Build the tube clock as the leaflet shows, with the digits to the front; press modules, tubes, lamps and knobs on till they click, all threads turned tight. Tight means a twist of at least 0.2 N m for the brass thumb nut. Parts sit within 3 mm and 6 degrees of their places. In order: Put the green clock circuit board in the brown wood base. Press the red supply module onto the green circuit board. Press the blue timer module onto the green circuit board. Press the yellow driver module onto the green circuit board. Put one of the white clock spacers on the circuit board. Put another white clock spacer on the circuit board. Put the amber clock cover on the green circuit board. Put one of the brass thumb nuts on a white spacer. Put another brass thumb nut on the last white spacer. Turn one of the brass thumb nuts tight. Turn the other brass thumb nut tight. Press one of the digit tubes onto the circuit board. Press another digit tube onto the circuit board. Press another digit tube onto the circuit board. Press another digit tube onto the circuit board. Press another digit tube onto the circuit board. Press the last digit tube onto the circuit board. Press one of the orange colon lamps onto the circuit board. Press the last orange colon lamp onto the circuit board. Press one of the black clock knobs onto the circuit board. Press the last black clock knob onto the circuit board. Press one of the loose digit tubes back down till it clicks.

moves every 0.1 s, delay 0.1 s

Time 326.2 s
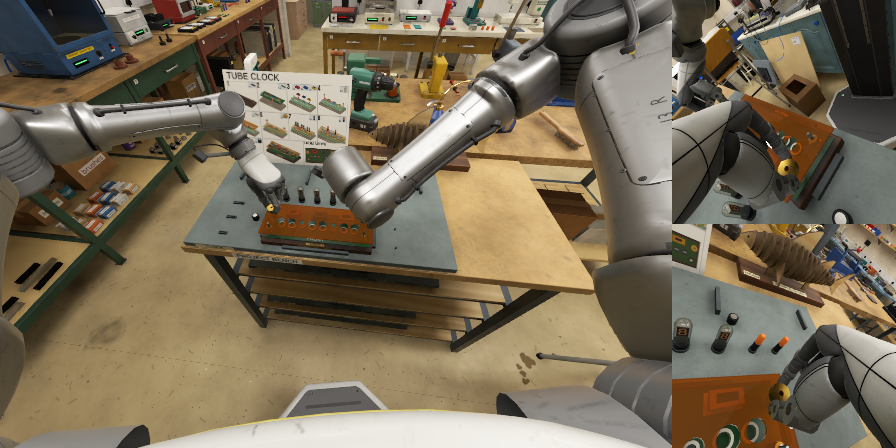C549 R521614357499600500570501572008t516534634i518568635m507548568r489546560e576514334 L455614365500600500417500555008t516465633i520432634m507451568r489453560e386540315 E496550

Rt502516495i502484495
R500499499500498500500t501508498i501492498 L501499498500498501500t503484495i500514495
R500498499500494500500t500501500i501500500 L501498498500495501500t500501500i500501500
R500498499500481500500t500499500e512498496 L501498498500482501500i500499500e490495494
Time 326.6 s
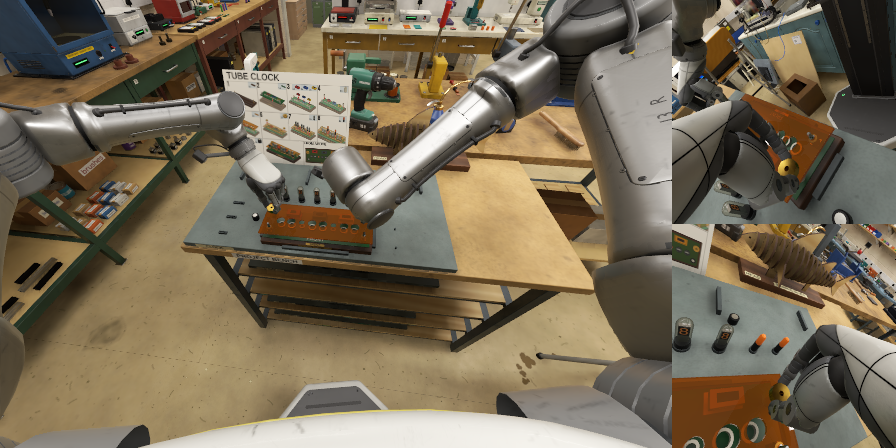C549 R521614357500600500568500573009t516533634i517569635m507548568r489546560e576514334 L455614365500600500416500554008t516466633i519432634m507451568r489453560e386540315 E496550

R501499500500462500500i501500500 L500499499500462501500
R501499499500451500500i500500499e543500487 L500499498500450500500t500499500i500499500e472479477
R502499498501450501500t500500499i500501500 L500498498500449500500
R503499498501454501500t500500499i500502500e545502483 L500499499501454500500e489465484
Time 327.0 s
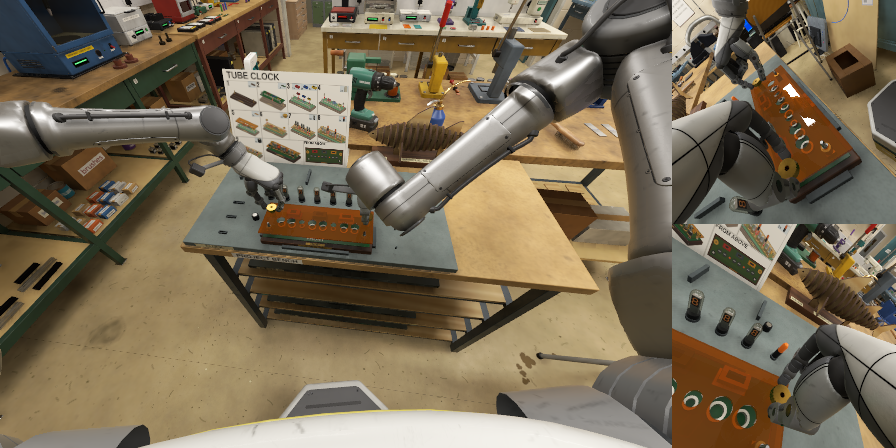C549 R520614357501600499522500598012t515530634i517570635m507548568r489546560e586513331 L455614365499600500400499504012t515469634i520429635m507451568r489453560e379534308 E496550

R503500499500462501500i500501500 L501499499501463500500t500499499i500502499
R502500500500471501500t500499500m500500501r500500501 L501499499501472499500e509462497
R501500500500476501500m500499504r500499504 L500499499501476499500i500501500
R501499499500478501500 L500499497500478500500t500500501i497496501m500502512r500503511e499495497
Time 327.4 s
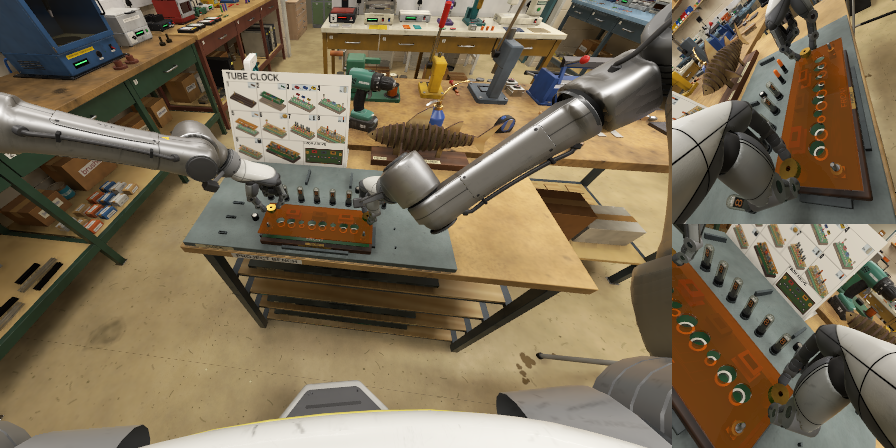C549 R520614357501600500472500596013t515530633i517571635m507548568r489546561e600513326 L455614366499600500410499456012t515469633i520430634m507451568r489453560e377519304 E496550

R500499499500477501500r500499502 L501500495500477500500t500489498i498507499m500502510r500503509
R500499500499467500500e513495490 L501501497500468500500t502477493i501519494m500500504r500501504
R500500500499456500500 L499500499501456500500t502475491i502522492m500500497r500500497
R500499500500448501500i499501500m500500504r500499503 L499499501502447500500t500486496i501513496e496539505
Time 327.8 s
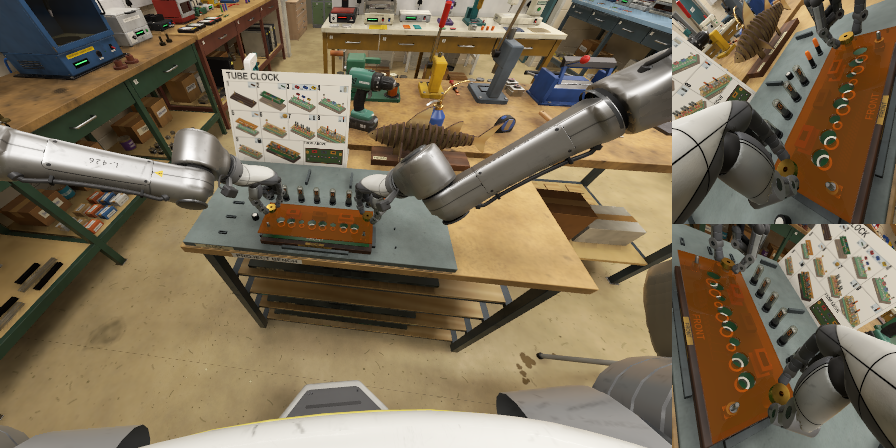C549 R520614357501600500436501577013t515530633i517571635m507547572r489545564e607513322 L455614365499600498435498424008t516465633i518430635m507453576r489456568e373525301 E496550

R500499499500445501500t500499501m500500506r500499505 L499499501502443500500t500493498i501507498m500500497r500500497
R500498500500443501500m500500502r500499505e467480511 L500499500501442500500t499496499i501503499m500500497r500499497
R499498501499442501500m499500502e463492516 L500499500501442500500t499498499i500501500m500500497r500499497e535514533
R500498500499442500500m499500502r500500502e470512520 L500499500500442501500t499499499i500499500m500500497
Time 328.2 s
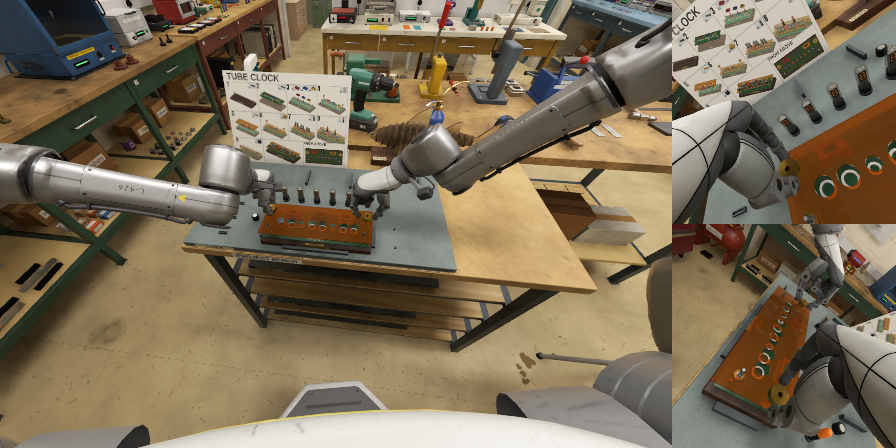C549 R520614357500600501400499509015t515529634i517572635m507547576r489544569e601506322 L455614365501600500509499400009t516467634i517430634m507453572r489455564e375538306 E496550

R501499499499443499500e478528522 L501499500500443501500t499499500i500498501m500499499r500499499
R503500499499459499500m500500502r500500501e487528517 L502499499500459502500t500499500i500497500m500499501r500500501
R502501500499481499500m500500502 L502499498500480502500t500502501i499497501m500500506r500501505
Lt500502500i499499500m500500507r500501506
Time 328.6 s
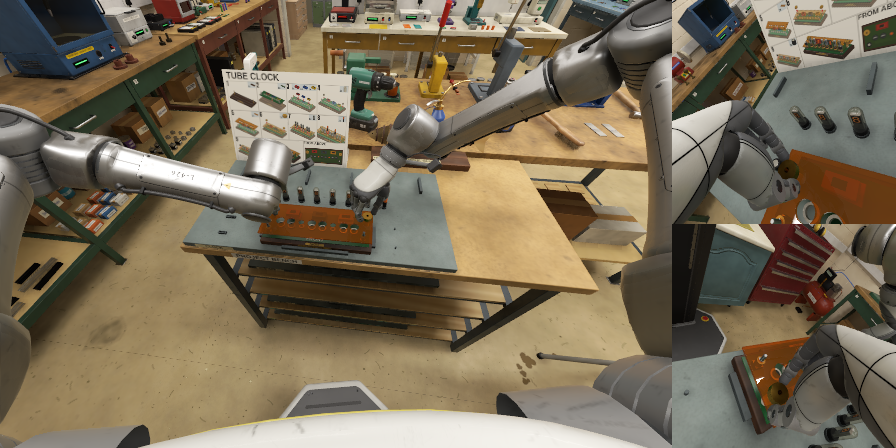C549 R520614357499600501417500445015t515528634i517573635m507547578r489544570e593512328 L455614365501600501568500427014t515470634i517427635m507452571r489455563e389541317 E496550

R498498498 Lm500499505r500501506
L499499498m500500502r500501505
Rr500500501 Li500501500m500500502
R500500499499501500500t501503500i500499500m500500501 L500500500499501501500t501497500m500501503r500500501
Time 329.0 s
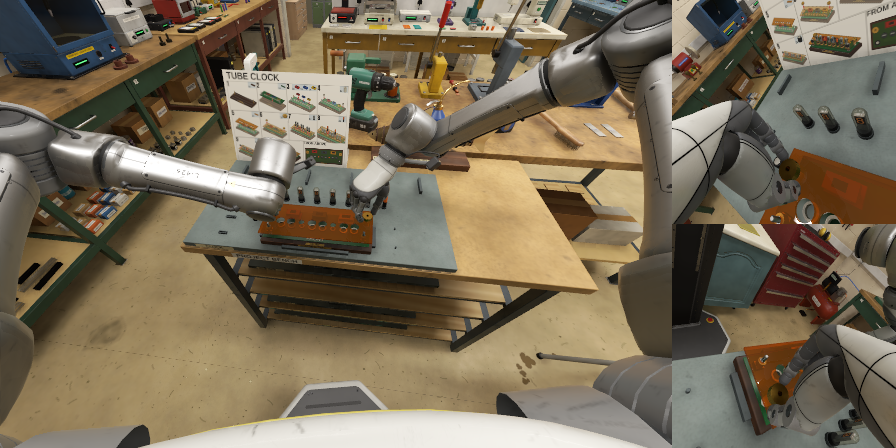C549 R520614357500600500417500444015t515528634i517573635m507547579r489544571e593513329 L455614365500600501570500428016t515471634i516427635m507453578r489457571e391541318 E496550

R500500499499505500500t501504500i500496500 L500500499499505501500t501496500i500504500
R500500498500514500500e512507497 L500500499500514500500
R500500498501532500500t500506499i500494499m500501500r500500499 L499500499500532499500t500499500i500499500
R500499498501548500500t502518495i502484495m500500497r500500497 L499500498500548499500t501489497i502509497m500500499r500500499e463494473
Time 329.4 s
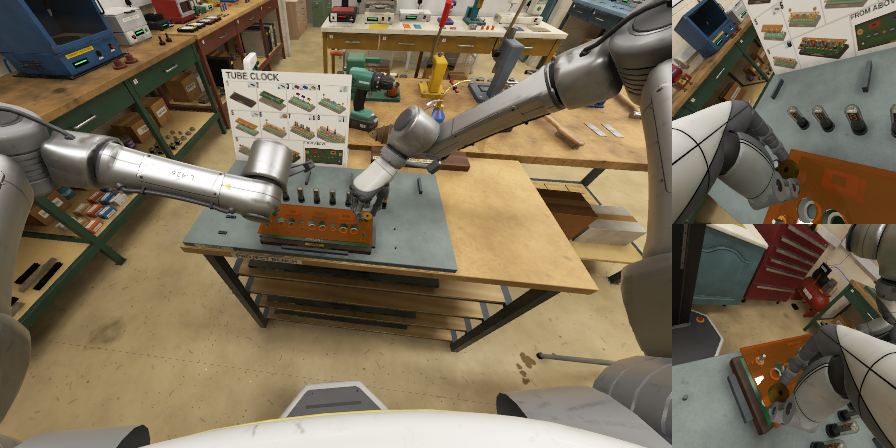C549 R520614357500600500410500456011t515531634i517571635m507546580r489544571e595514328 L455614365500600500559500419012t515469634i516429635m507453580r489457571e390541317 E496550

R500498498500556500500t503529489i504474490 L499499498500556500500t502477492i503521493m500500497r500500497
R499498498500558500500t503529489i504475490m500500496r500500497 L498498498500558499500t504468487i505529488m500500496r500500497e463489467
R499498499501558500500t502527490i504476491m500500497r500500497 L498498499500558499500t503470488m500500496r500500497
R499498499501556500500t502524491i503479492m500500497r500500497 L498498499500557498500t503470488i506529488m500500497r500500497e481478478
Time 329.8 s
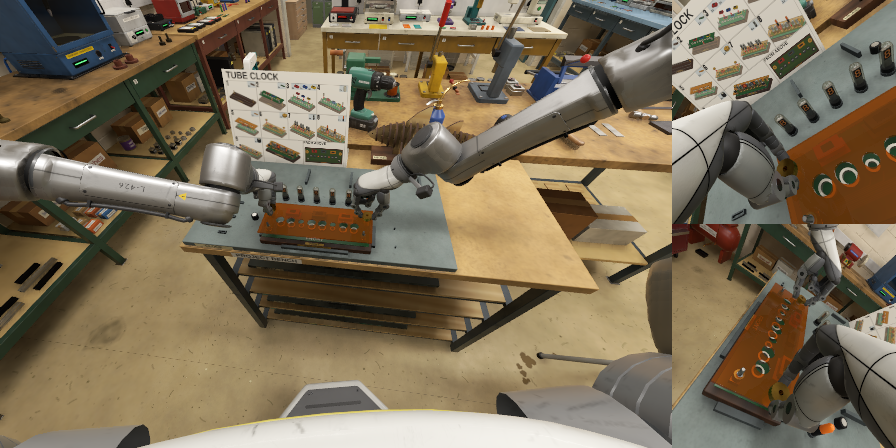C549 R520614357500600499405501533007t516533634i517568635m507547576r489544568e603508322 L455615365499600499485498401007t516465633i516432634m507453577r489457568e375537306 E496550

R499498499501551500500t502521493i503483494m500500497r500500497e494500503 L499498499500552498500t503470488m500500497r500500497
R500498499501547500500t501516495i502488496m500500497r500501497e499515507 L499499499500547498500t503471488m500500497r500500497
R501499498501539499500t501513497i501494499m500500497r500501497e500521510 L500498499500539499500t502473489i505527489m500500497r500499497
R501499498501529499500t501510498i501495499m500500497r500501497 L500498501500529499500t502475490i505524490m500500497r500499497e532452515
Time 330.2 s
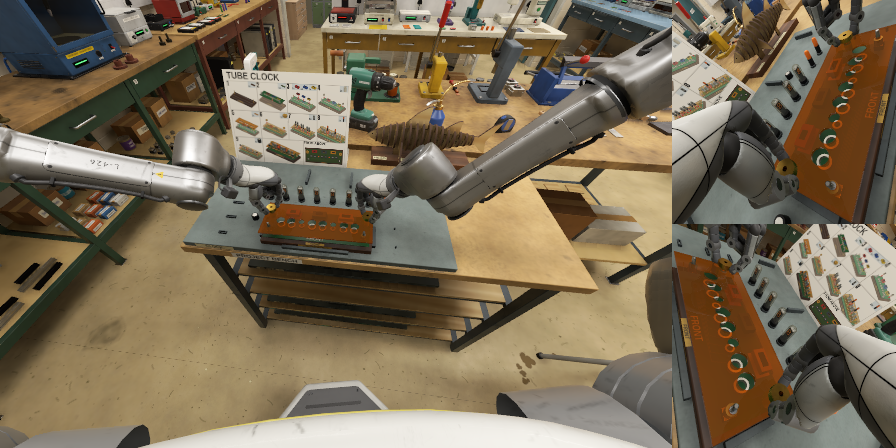C549 R520614357499600499449500586008t516532634i517567635m507547572r489544564e602507322 L455615365499600499424499436007t516465633i516432634m507453573r489456564e372525301 E496550

R500499498501523499500t501509498i501495499m500500497r500501498 L499498502501522500500t501477492i504523492m500500497r500499497e524472512
R499499499501521499500t500507498i500496498m500501498r500501499 L500498500501520500500t501478492i503522492m500499497r500499498
R499499499500520500500t500504499i500497499m500501500r500501501 L500498499500520500500t502475490i502525490
R499499499500522500500t500503499i500497499m500500503r500500502 L500498500499523500500t502476491i503523491r500498499
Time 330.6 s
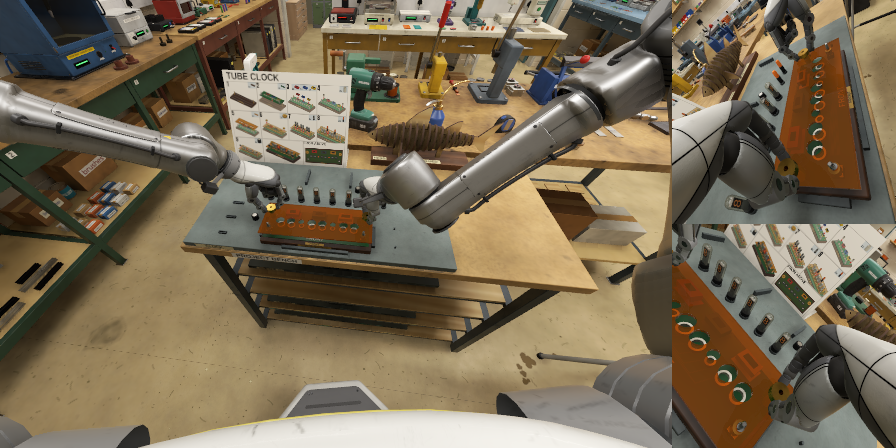C549 R520614357500600500481500598009t516533634i517569635m507548569r489546561e598511326 L455614365500600500407500463008t516466634i517432635m507452569r489455561e380514305 E496550

R499499499500534499500t500508498i501494499r500499503e467499514 L500498500499534501500t501478492i504521492m500499499
R499499499500546499500t501514496i502488497r500499501e452497517 L500498500500547501500t501480493i503519493
R499499500500554499500t502520493i503482494m500501499r500500499 L500498500499555500500t501481493
R500499499500554499500t501518494i502484495m500501498r500501498e450500514 L500498499499555499500t501480493
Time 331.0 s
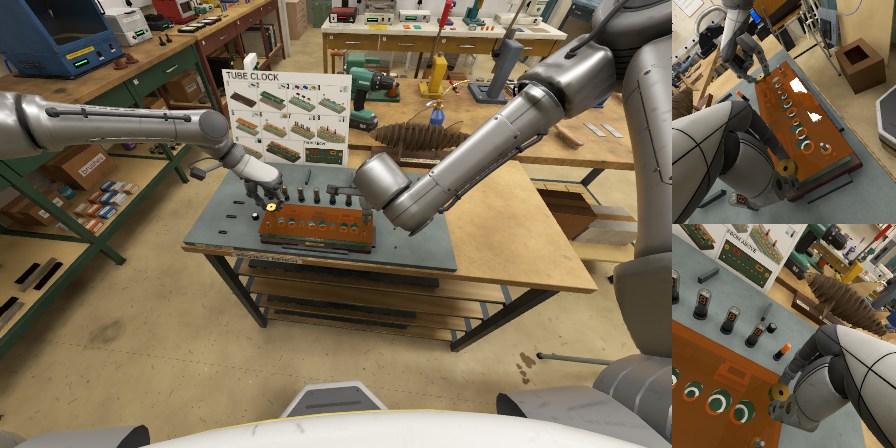C549 R521614357499600500533501594008t516533634i517569635m507547572r489545564e587510331 L455614365499600501401499516008t516466634i516431635m507451568r489453560e379530308 E496550

R500499498500537499500t501516495i501486496m500501497r500501498 L501498499499538499500t501480493i504521493
R500498498500516499500t501516495r500501498 Lt501477492i504523491
R500498498500504499500t501515496i502486496 Lt501477492i504524491
R500499499t501512497i502489497m500500499 Lt501476491
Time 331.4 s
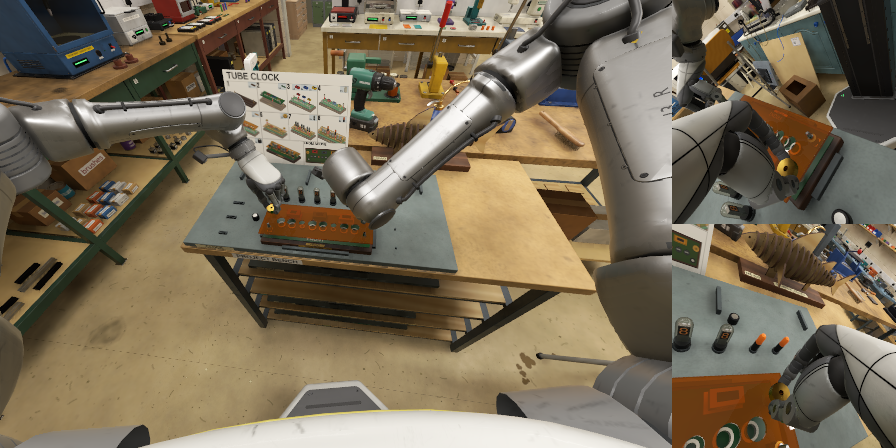C549 R521615357500600500569500572008t516534634i516569635m507548569r489546561e574511334 L455615365501600500417501556008t516466634i517432635m507451568r489453560e387538315 E496550

Rt500506499i501495499 Lt501476491i504523491
R500499499500499500500t499503499i500497499m500500501 Lt501481494i503518494
R501499499500496500500t500502500i500499500m500500501 L501497499500497501500t500493498i501507498
R501498500500491500500t500501500i500499500 L501497499500491501500t500501500i500499500
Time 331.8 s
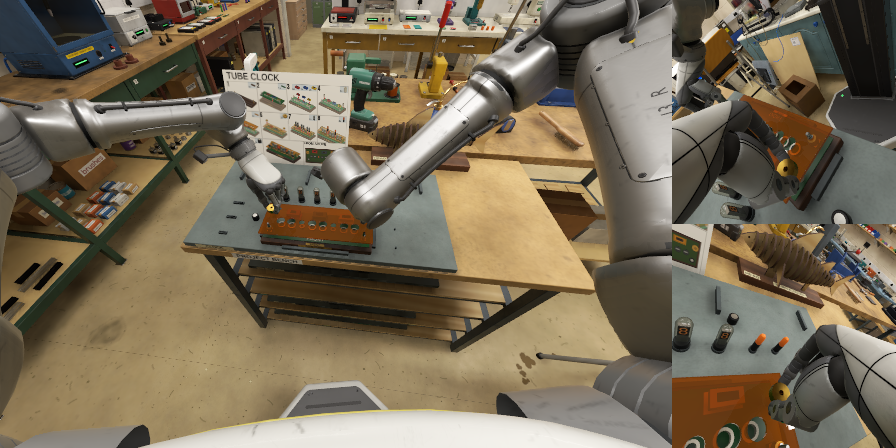C549 R520614357500600500569500572010t516533634i516570635m507548569r489546560e573511334 L455615365500600500417500555009t516466634i517432635m507451568r489453560e387538315 E496550

R501498500500474500500t500500499i501500500 L501497499500474501500
R501499500500456501500i500500499e538501490 L500498499500456500500e475484479
R502500498500449501500t500500499i500501500 L500499499501448500500t500500499i500499500
R503499498500449501500t500499500i500503500e549502483 L500499499501449500500t500501500
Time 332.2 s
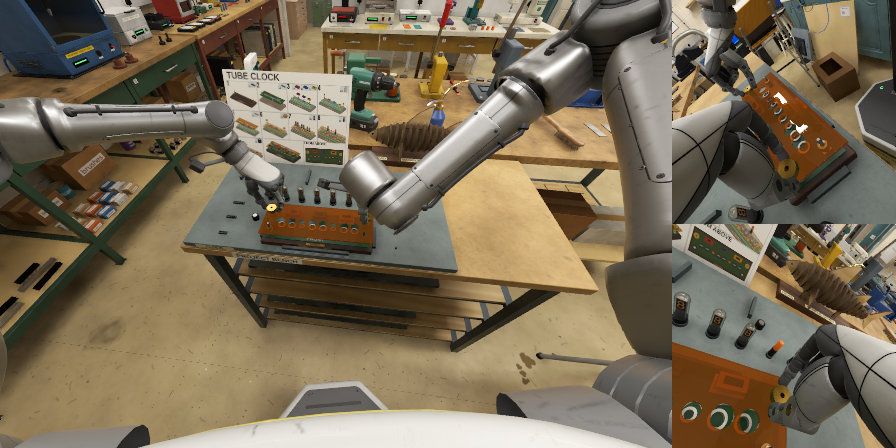C549 R520614357500600499532500595012t515531634i517570635m507548569r489546560e581510332 L455614365499600499401499515012t516468634i516429635m507451568r489453560e381534310 E496550

R503499499500456501500i500502500 L501498499501456500500
R502500499500466501500 L500499499501466499500e506461494
R501500499500473501500 L500499499501473499500m500500501e506473497
R500499499500475501500t500499500m500499504r500498504 L500499498501476499500t500501500m500501505r500502504
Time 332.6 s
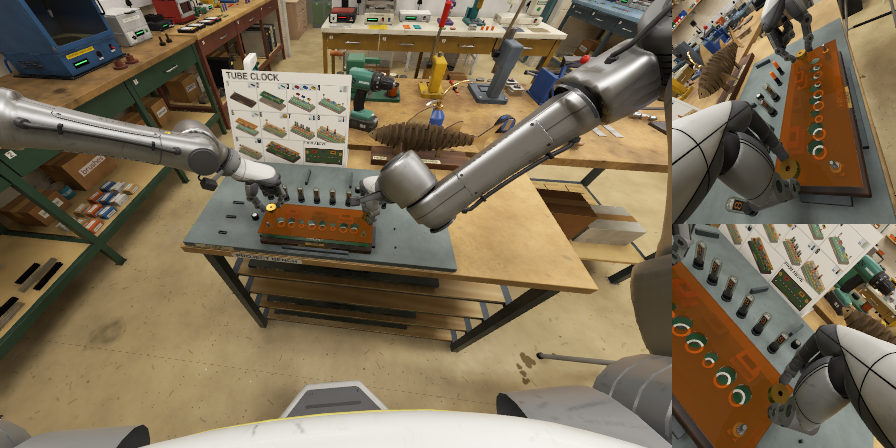C549 R520614357501600500476500597014t515530634i517572635m507548569r489546560e597511326 L455614365499600499409499459013t515469634i517429635m507451568r489453560e378519304 E496550

R500499499500475501500m500499506r500499506 L501500496501477500500t500502500m500502507r500501505
R500500499500469501500r500499505e523508489 L501501496500470500500m499501506r500501505
R500500500500459501500r500499503 L500500499501459500500m499501503r500501504
R501499500500451501500m500500502r500499503 L500499500501450500500m500500502e493541502
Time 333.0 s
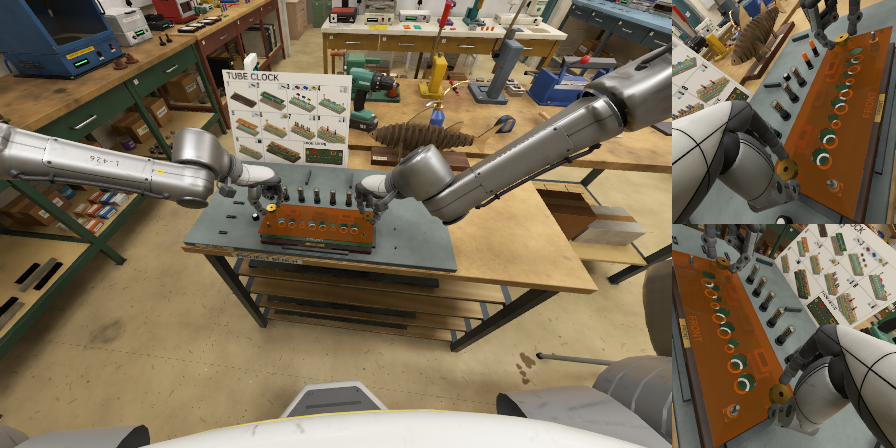C549 R520614357501600500439500579014t515529634i517573635m507547574r489545566e606512322 L455614365499600498432498427014t515471634i517428635m507453575r489455566e373524301 E496550

R501498500500446501500m500500502r500499504 L500499500502445500500
R500498500500444501500m500500502 L500499500501443500500e522522524
R500499500500443500500m500500502e463489515 L500500500501443500500i500500501m500500502r500501502
R500498500499442500500m500500502e468508520 L500500500500443501500
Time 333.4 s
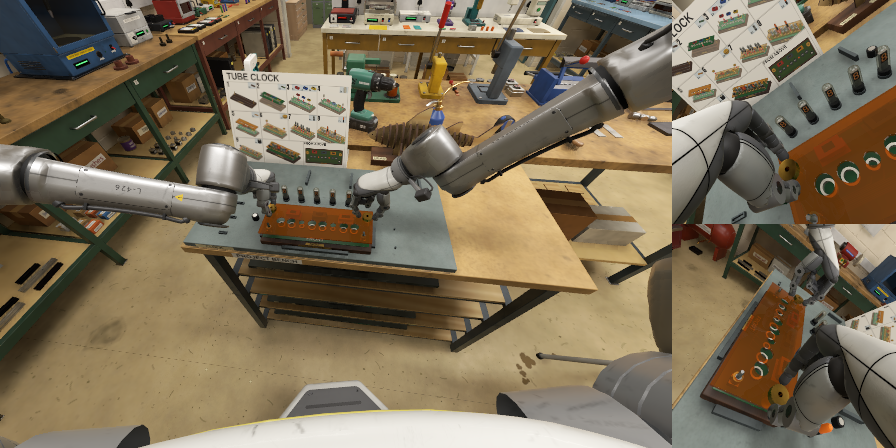C549 R520614357500600501401499515015t515529634i517573635m507547577r489543570e603506322 L455614365501600499503499400014t515471634i517428635m507453576r489456568e374538305 E496550

R501499499499442500500m499500502e476525522 L501500499500442502500m499500502r500500502
R503500499499453499500m499500502e484532520 L501499498500452502500m499500502r500500502
R502500499499474499500 L501499497500474503500i500500499
R500499498m500500501 L500498497499492502500
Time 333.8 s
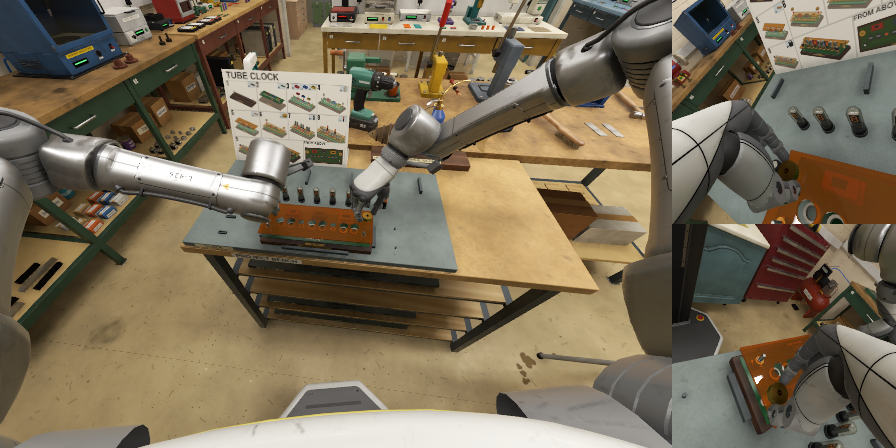C549 R520614357499600501415500447015t515529634i517573635m506547579r489543570e593512328 L455614365501600501568500426014t515471634i517428636m506454579r489456571e388542316 E496550

Rr500500501 Lm500499501
Li499499500
Rm500500501
Rt500501500
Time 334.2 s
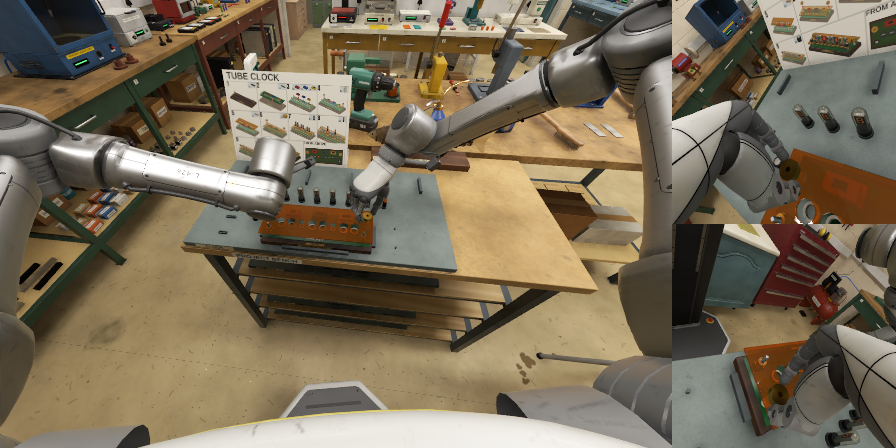C549 R520614357500600500417500444015t515529634i517573635m507547579r489543571e593514329 L455614365500600500569500428015t515471634i516427635m506453580r489456571e391542318 E496550

R500500500500504500500t501504500i500496500 L500500499500503500500t501496500i500503500
R500500499500510500500e509506498 L500500499500509500500i500504500
R500500498500526500500t499500500i499500500 L499500498500526500500t500499500i500501500
R500499499500544500500t501508498i501493498m500500499r500500499 L500500499500544500500t500493498i501506498r500500499e469492478
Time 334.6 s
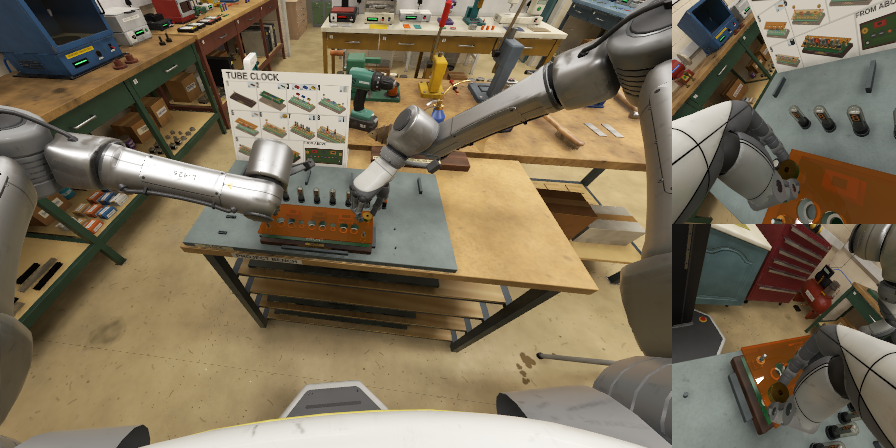C549 R520614357500600500412500453011t515531634i517571635m507547580r489543571e594514328 L455614365500600500562500422012t515469634i516429635m507453580r489456571e390542317 E496550

R500499498500555500500t502521493i503480493m500500497r500500497 L499499498500555500500t502481494i503518494m500500497r500500497
R500499498500557500500t503532488i505471488m500500496 L499499498500558499500t503470488i505528488
R499499498501557500500t503531488i504472488m500500496r500500497 L498499499500558498500t503471488i505528488m500500497r500500497e467489468
R499498499501557500500t503531487i505472488m500500497r500500497 L498499499500558498500t503471489i505529488m500500497r500500497
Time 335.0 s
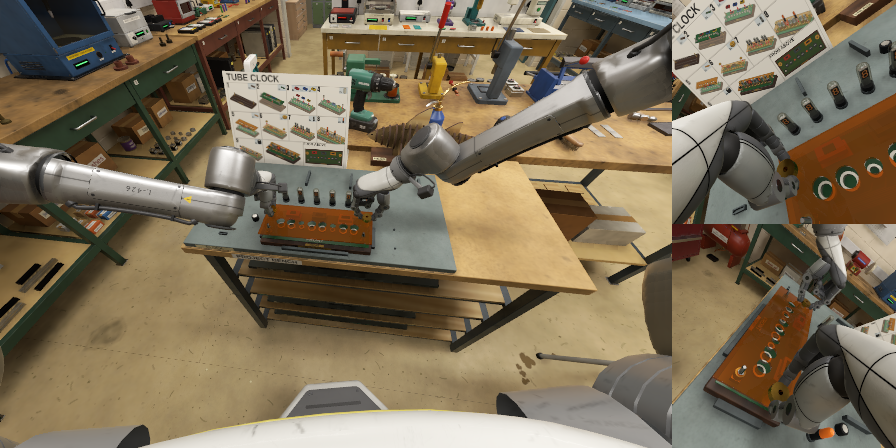C549 R520615357500600499403500526007t516533634i517567634m507547577r489543569e603510322 L455615365498600499491499400007t516466633i517432634m507453577r489456568e376539307 E496550

R499498498501554500500t503532487m500500497r500500497e490493501 L499499499500554499500t503471488m500500497r500500497e490472487
R499498498501548500500t504533486m500500497r500500497e494507507 L499499499500548498500t503471488m500500497r500500497
R500499498500542499500t504532487i500475489m500500497r500501497e497518510 L500499499499542498500t502472489i505527489m500500497r500499497
R500499498500533499500t504528489i500479491m500500497r500501497 L499498500500532499500t502474490i505526490m500500497r500499497e531449514
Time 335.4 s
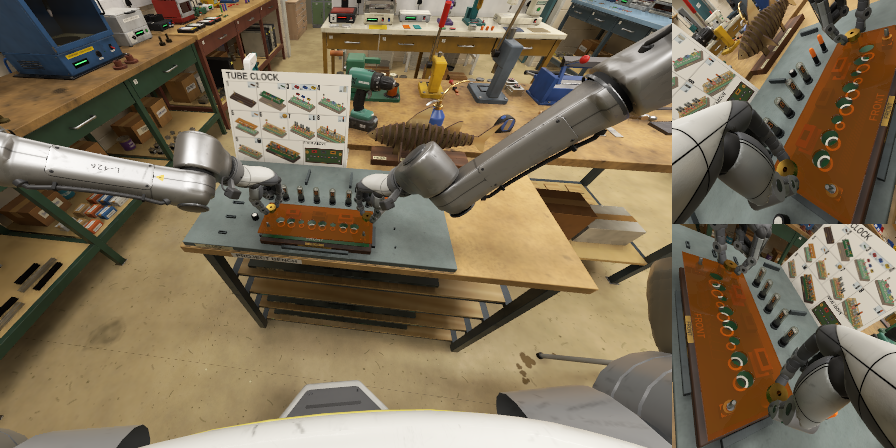C549 R521614358500600499446500584007t516533634i521566634m507547572r489544565e602506322 L455615365499600499426499432007t516466633i516432634m507453573r489456564e372527301 E496550

R499499497501525500500t504526491i497480492m500500497r500501497 L498498502501524500500t502475490i505524490m500500497e526469513
R497499497501522499500t505529489i497477490m500501497r500501498 L499499500501521500500t502476491i501523491m500500497r500499498
R498499499501521499500t505526491i502479492 L501499498500521500500t503473489i499527488m500499497
R498499499500523499500t504518494i501485494m500501498r500501499 L500499499499524500500t503471488i501528487r500499499
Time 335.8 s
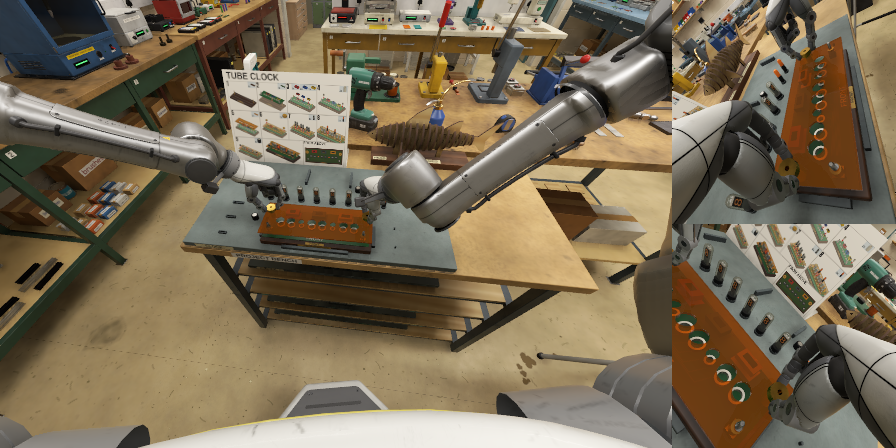C549 R521614357500600500480500598007t516534634i520567635m507547569r489545561e597510326 L455614365500600501407500462008t516466633i519432635m507452569r489455561e379515305 E496550

R497499499500535500500t504514496i498489496m500501499r500501499 L499499500499535501500t503472489i504526489r500499499
R498499500500547500500t504511497i499492497e453499517 L500499500499547500500t503476491i503523491
R499499500500554499500t504513496i500490497 L500499499499555500500t503475491i500524490
R499499499500554498500t505518494i502487496e449499514 L500498498499555500500t504472489i497527487
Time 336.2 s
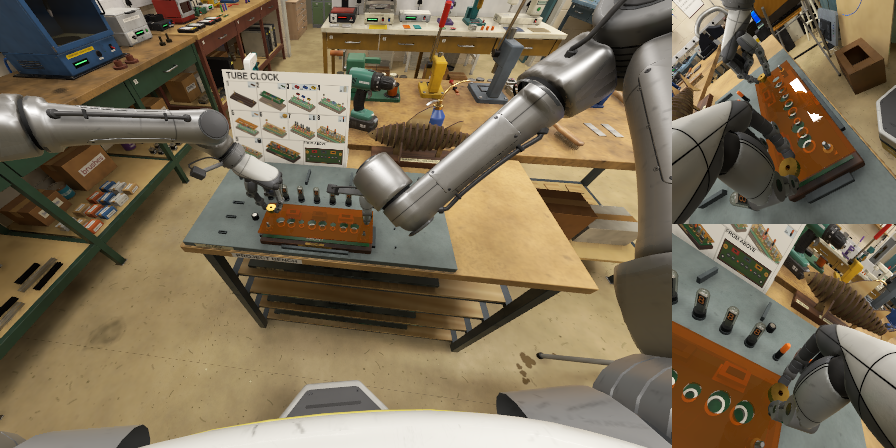C549 R521614357499600499533501594009t516532634i517568634m507548567r489546560e586510330 L455614365500600500401500516008t516466633i522432635m507452568r489454560e378531308 E496550

R499498498500537499500t505522493i503483495 L501498499499537500500t504472488i501528487
R499498499500516499500t505525491i503480493 L501499499499516500500t504472489i500529487
Rt505525491i504478492 L501498499t505472489i503527488
Rt505522492i504479492 Lt504475490i503524490
